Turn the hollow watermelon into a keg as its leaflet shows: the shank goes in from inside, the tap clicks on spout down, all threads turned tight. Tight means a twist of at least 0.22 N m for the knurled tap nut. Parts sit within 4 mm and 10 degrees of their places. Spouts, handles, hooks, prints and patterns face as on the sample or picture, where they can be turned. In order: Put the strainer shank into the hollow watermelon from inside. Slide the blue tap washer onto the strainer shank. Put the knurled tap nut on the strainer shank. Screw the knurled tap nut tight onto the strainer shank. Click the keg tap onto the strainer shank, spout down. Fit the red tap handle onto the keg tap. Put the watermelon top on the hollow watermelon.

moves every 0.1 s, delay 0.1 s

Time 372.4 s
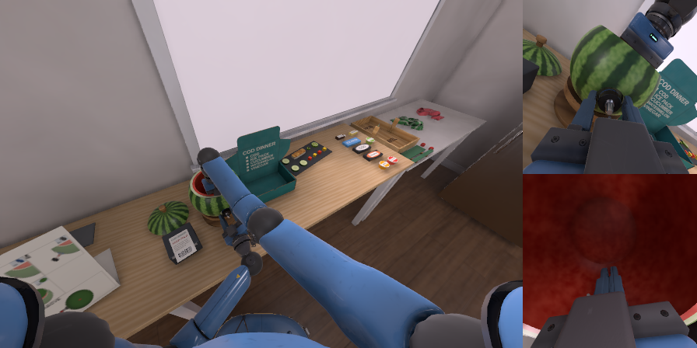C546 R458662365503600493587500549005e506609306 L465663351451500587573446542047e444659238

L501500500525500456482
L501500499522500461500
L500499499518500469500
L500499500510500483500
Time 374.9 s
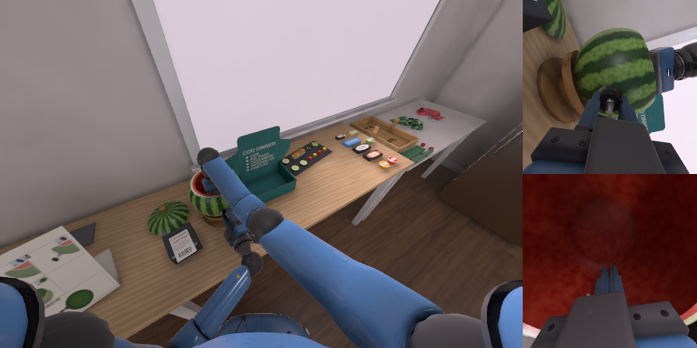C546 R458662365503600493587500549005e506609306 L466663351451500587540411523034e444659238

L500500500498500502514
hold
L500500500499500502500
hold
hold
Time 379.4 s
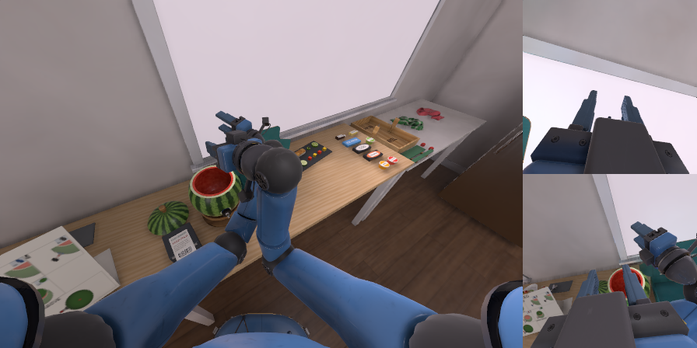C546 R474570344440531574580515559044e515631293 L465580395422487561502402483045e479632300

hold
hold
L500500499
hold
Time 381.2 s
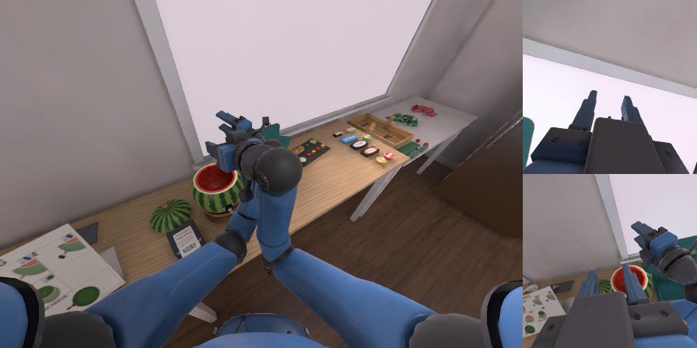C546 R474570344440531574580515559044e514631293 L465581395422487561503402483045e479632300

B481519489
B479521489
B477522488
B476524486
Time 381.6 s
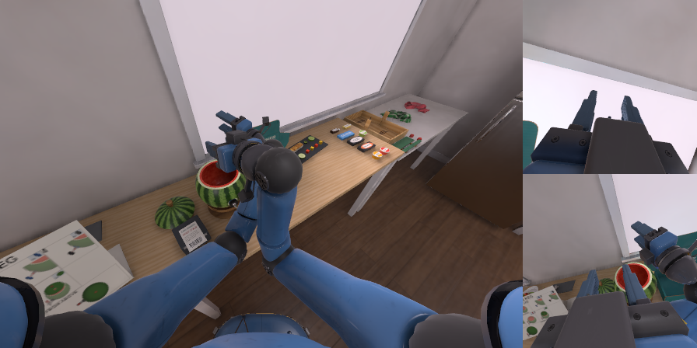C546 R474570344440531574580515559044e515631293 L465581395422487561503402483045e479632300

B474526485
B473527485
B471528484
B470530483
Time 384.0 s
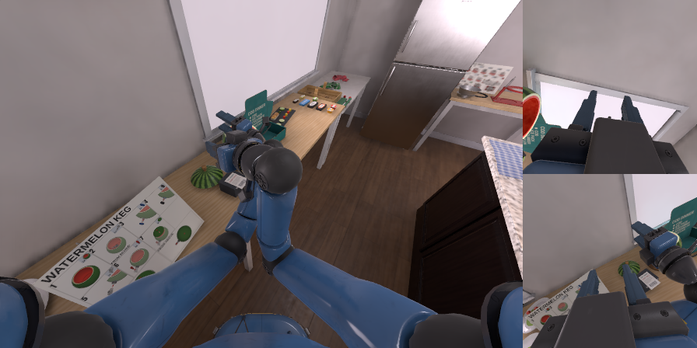C546 R474570344440531574580515559044e515631294 L465580395422487561503402483045e479632301

B459541477
B459541478
B460540478
B461539477
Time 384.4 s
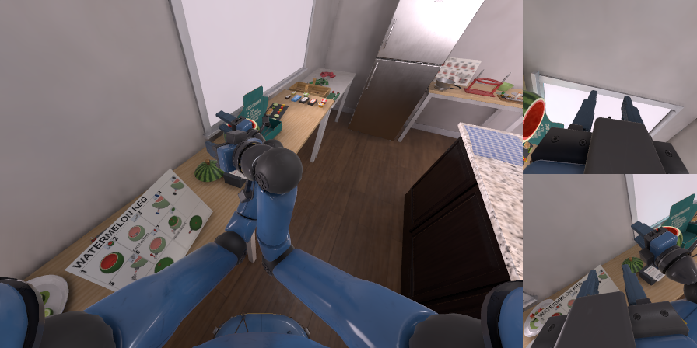C546 R474570344440531574580515559044e515631294 L465580395422487561502402483045e479632300

B462538478
B462538479
B463537479
B464536480
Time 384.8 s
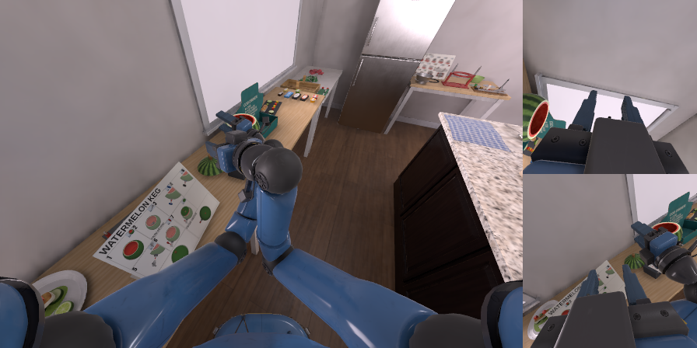C546 R474570344440531574580515559044e515631294 L465580395422487561503402483045e479632300

B465535481
B466534481
B467533481
B469531482
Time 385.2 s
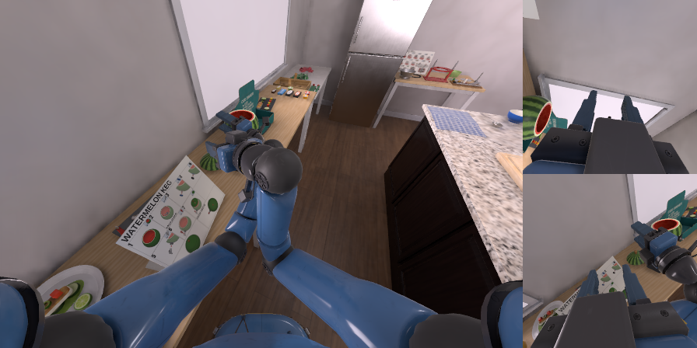C546 R474570344440531574580515559044e515631294 L465580395422487561502402483045e480632301

B470529483
B471528484
B473527485
B475525486
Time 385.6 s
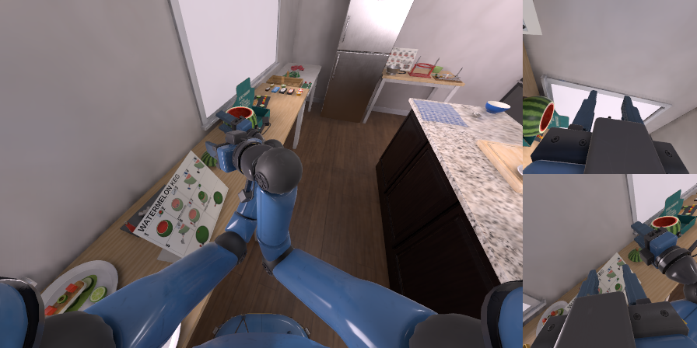C546 R474570344440531574580515559044e515631294 L465580395422487561502402483045e479632300

B476524487
B477522488
B480520489
B481518489
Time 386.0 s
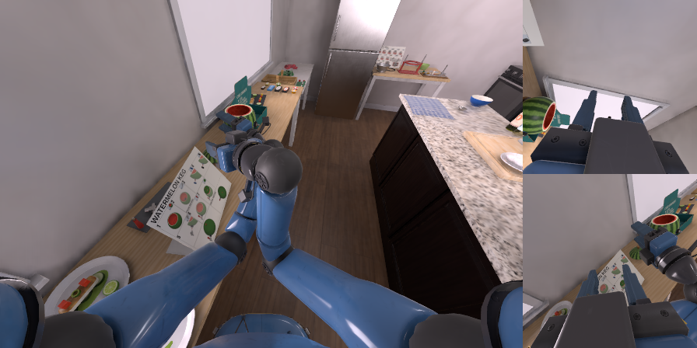C546 R474570344440531574580515559044e514631293 L465580395422487561502402483045e479632299

B483517490
B485515492
B487513493
B489511494
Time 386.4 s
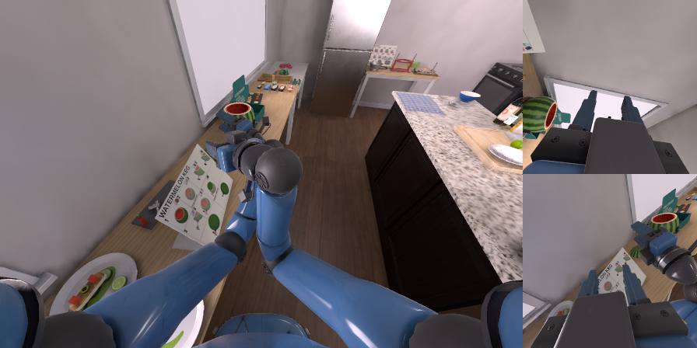C546 R474570344440531574580515559044e515631294 L465580395422487561502402483045e479632301

B491509495
B492507496
B494505497
B497503498
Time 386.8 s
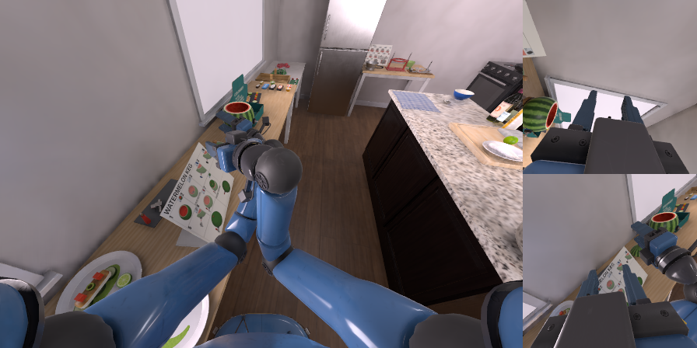C546 R474570344440531574580515559044e515631294 L466580395422487561502402483045e480632300

hold
hold
hold
R500503500 L500503500
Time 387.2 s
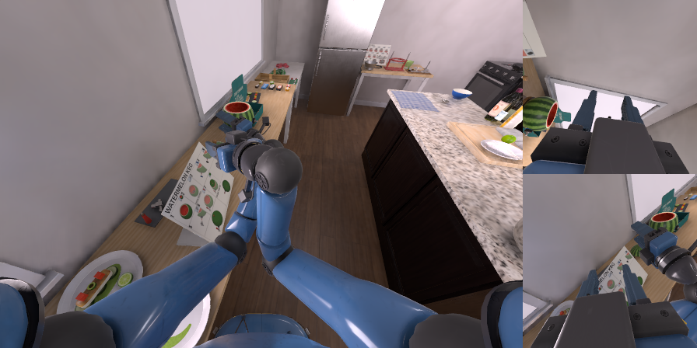C546 R474570344440531574580515559044e515631294 L465580395422487561502402483045e480632301

R500508499e500509500 L500508499e500509500
R500514498e499515501 L500514499e500516501
R500520500e500520500 L500519500e500520500
R500524501e502524497 L500524500e499522498
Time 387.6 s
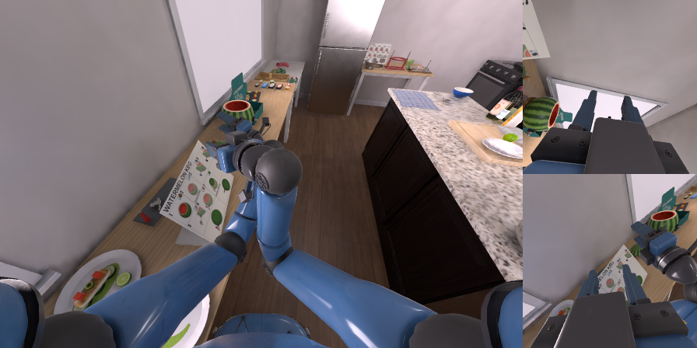C546 R474571344440531574580515559044e515632294 L466581395422487561502402483045e479632301

R500525501e502524497 L500525500e499522498
R500521500e500521499 L500521500e500520500
R500519499e499519500 L500519500e500520500
R500519499e500519500 L500518499e500520500
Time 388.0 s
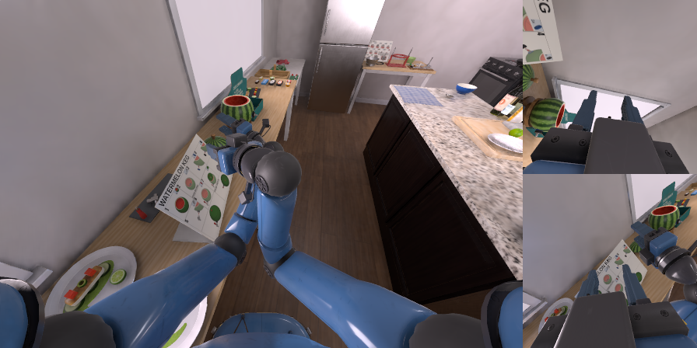C546 R474572344440531574580515559044e516633292 L465582395422487561503402483045e479633300

R500519499e500520500 L500519499e500520500
R500519500e500520500 L500520500e500520500
R500519500e500519500 L500519500e500519500
R500519500e500519500 L500518500e500519500
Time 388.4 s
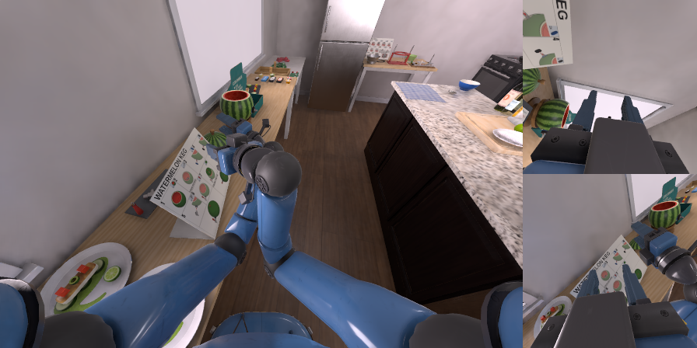C546 R474572344440531574580515559044e516633292 L465582395422487561502402483045e479633300

R500519499e500519500 L500518500e500519500
R500518499e499518501 L500518500e500519501
R500518500e499519501 L500519500e500520500
R500517500e498518502 L500517500e501519501
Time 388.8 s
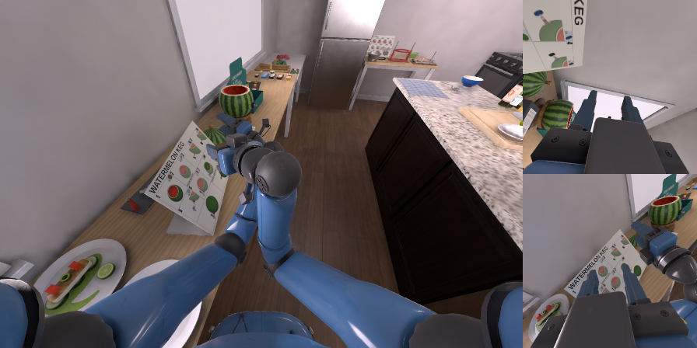C546 R474572344440531574580515559044e516633292 L465582395422487561502402483045e479633300

R500513500e496513504 L500512500e501517502
R500506500e497507503 L500506499
L500501499
hold
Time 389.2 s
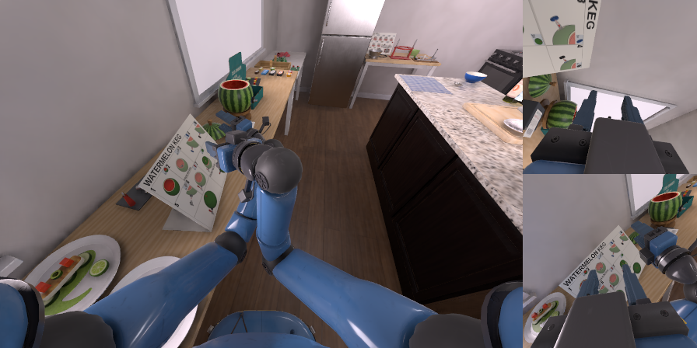C546 R474570344440532574580515559044e515631294 L465580395422487561503402483045e479632300

hold
hold
hold
hold
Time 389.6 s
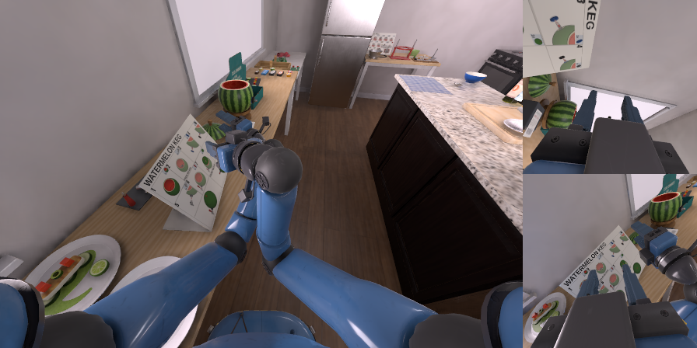C546 R474570344440531574580515559044e515631294 L465580395422487561502402483045e479632300

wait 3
R500499500 L499500501
R499494504500501502500 L493501505498499498500
R498488508501502505500 L486501512496498495500
R498480514501503508500 L473500521492497492500
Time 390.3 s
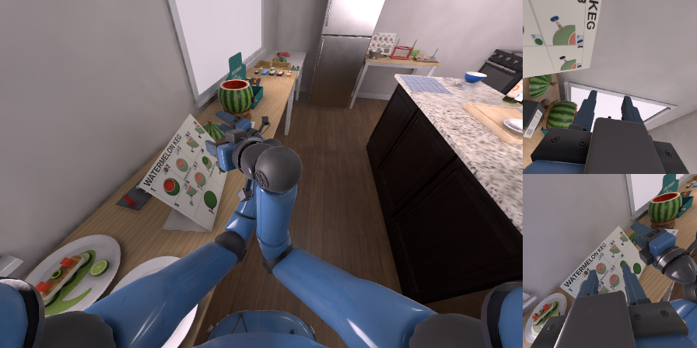C546 R474569345440531574580516558044e515630294 L464581396422489561501401484045e479631301

R498474518501504511500 L463500528489496489500
R497473519501503512500 L458499529488496487500
R497476517501503512500 L456497527487496487500
R498479514501502512500 L455495524487497487500
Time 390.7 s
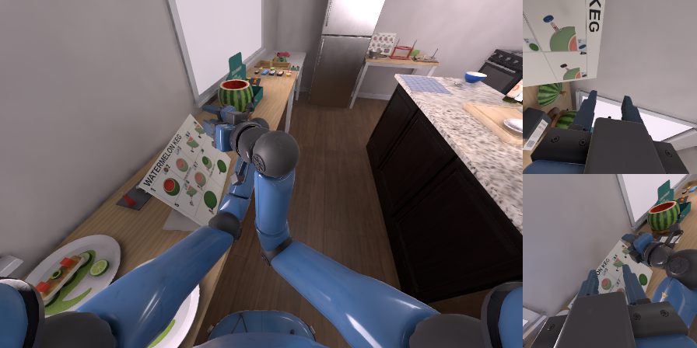C546 R473559352440521577579527555044e514626299 L449581407418510556487401498045e475621313

R499483511500501511500 L455493520487498487500
R499487509500500510500 L454491517487499487500
R499492507501500510500 L453489513488500487500
R499497505501499509500 L452488508488501486500
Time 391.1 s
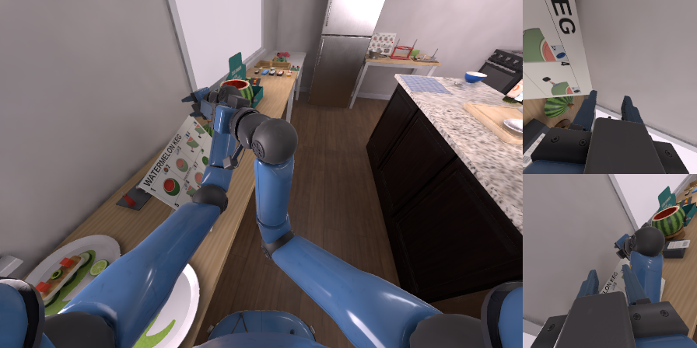C546 R472551358439510578575540553044e515624301 L429578417420537548467407517045e464604326

R500501503500498509500 L452488504488502486500
R500507500499497508500 L452486499489504487500
R500512497499497507500 L453486494490505487500
R501519495499496505500 L454486489491506488500
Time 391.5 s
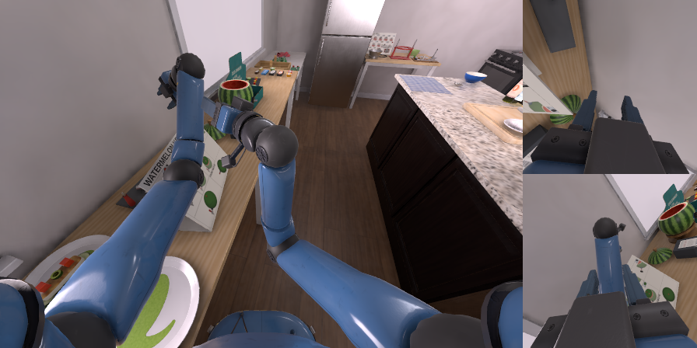C546 R472552359436502577567550555044e519629299 L408573419432560541450420534045e448587332

R501525493499495504500 L454487486492507488500
R500533491498494503500 L455490483492509488500
R500539490496493501500 L456494481492511489500
R500544490495492499500 L459499480492511490500
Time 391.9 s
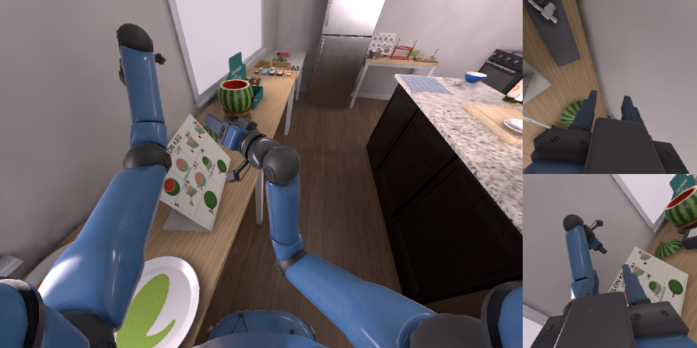C546 R472563356431499572560555558044e527639291 L387567414449577538442436550045e429575332

R499547491495492498500 L463505479491511490500
R498551493494491496500 L467514479491513490500
R497553495494490495500 L470522480492513491500
R495552499494490495500 L473531481495513493500
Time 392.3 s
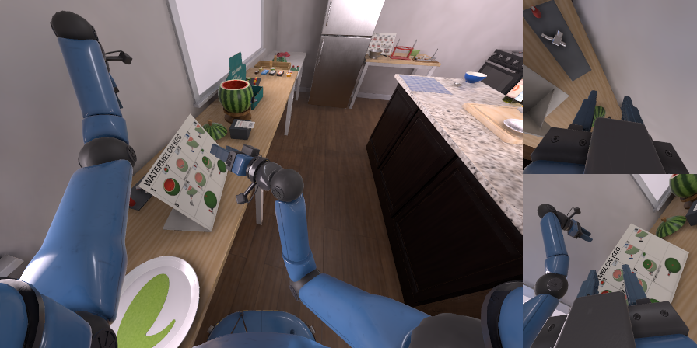C546 R472584353422507562554558561044e536649280 L370570405469588535444453569045e413568327

R494549503494490495500 L477540482497512494500
R493541506495490496500 L482547484496511495500
R494534508496490496500 L487549486495510495500
R495528510496491497500 L492550487494508494500
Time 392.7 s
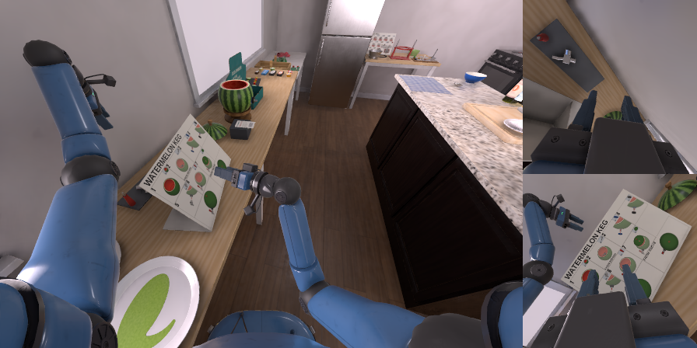C546 R469605354414517549548560564044e542652274 L360587397484593533454464581045e402578321

R495522511497492498500 L495551486493507493500
R494518511498493498500 L499552486493507493500
R494515512498494499500 L500551486493506494500
R494512513499494499500 L502551485493505493500
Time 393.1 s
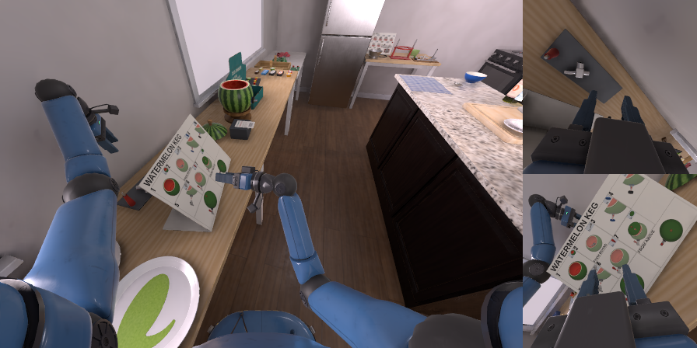C546 R467616358410523536542562567044e543651277 L357610391497597524462476589045e399588317

R494510513499494499500 L505551484493504493500
R495509513499494500500 L507550483492504493500
R495507513499494500500 L508548482492504493500
R496504511499496500500 L507540484494503494500
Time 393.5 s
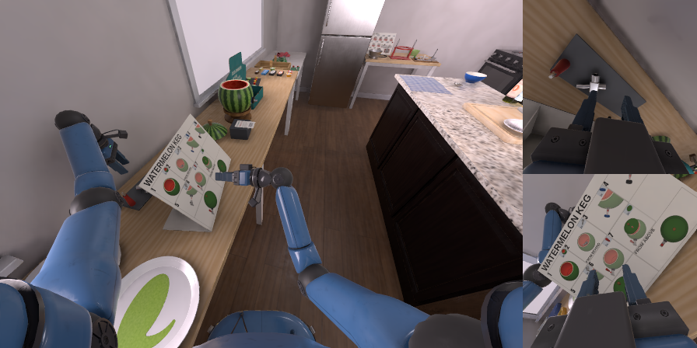C546 R464621364407524527536563569044e542648283 L359633384509599513467491594045e398597314

R497503507499497501500 L507530488496503495500
R499501503 L504515493498501497500
R500500501 L501504497499500499500
hold
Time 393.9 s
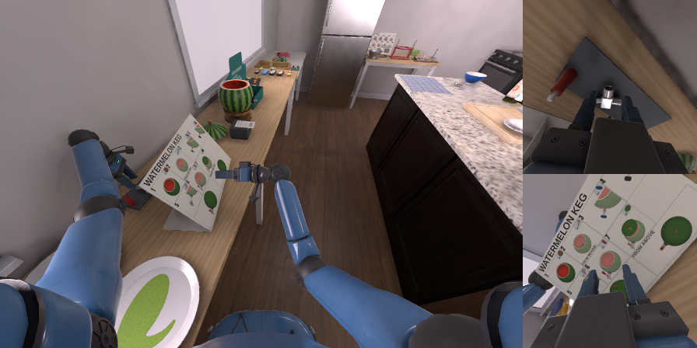C546 R463623368405523522532564570044e541646287 L362647378517598506470500595045e399602311

hold
hold
hold
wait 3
L502509500500498500500
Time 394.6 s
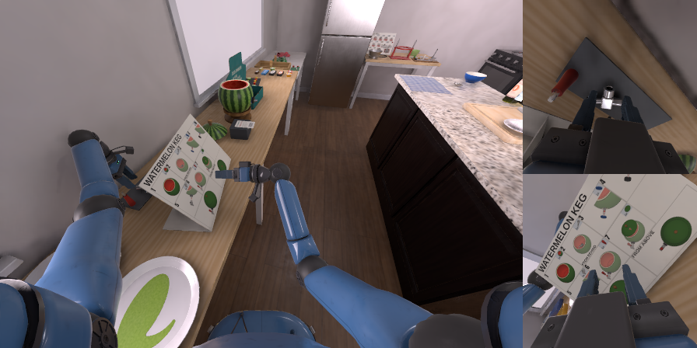C546 R463623368405523522532564570044e541646288 L361647378517598505470500595045e398601312

L504520499500497501500
L504525500
L504523501
L503513501
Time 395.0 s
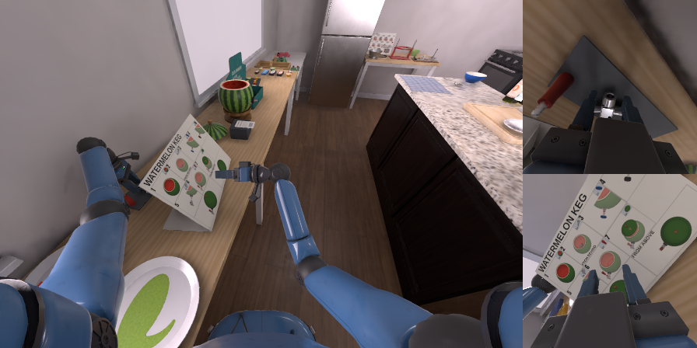C546 R463623368405523522532564570044e541646288 L363655378516599506467500595045e400605311

hold
hold
L500499499500500500466
hold
hold
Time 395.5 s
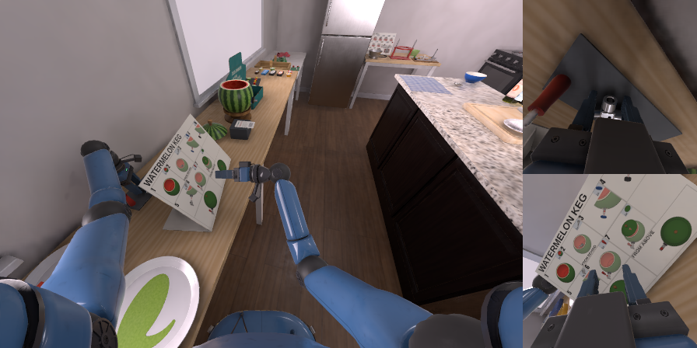C546 R463623368405523522532564570044e541646288 L363658378516599506467500595045e400607310

hold
hold
hold
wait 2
R495495500501499499500 L500489500
